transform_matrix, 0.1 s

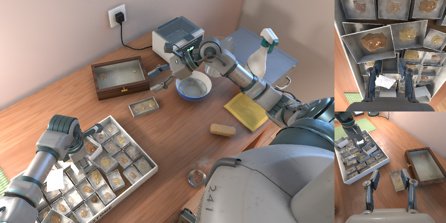R 522 -213 960, 48 67 -57, 81 -58 1, 56. L 521 121 808, -1 1 -100, -100 4 1, 43. Base. Camera 66 208 1656, 39 -43 -81, -71 -71 3
right matrix: 0.327 0.815 0.479 0.522 0.469 -0.580 0.666 -0.213 0.821 0.007 -0.572 0.960; gripper: 0.056
left matrix: -0.043 -0.999 -0.008 0.521 -0.999 0.043 0.009 0.121 -0.009 0.008 -1.000 0.808; gripper: 0.043
base: 0.000 0.000 0.000

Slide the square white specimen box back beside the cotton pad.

right matrix: 0.327 0.815 0.479 0.522 0.469 -0.580 0.666 -0.213 0.821 0.007 -0.571 0.960
left matrix: -0.044 -0.999 -0.008 0.520 -0.999 0.044 0.008 0.119 -0.007 0.008 -1.000 0.807; gripper: 0.041
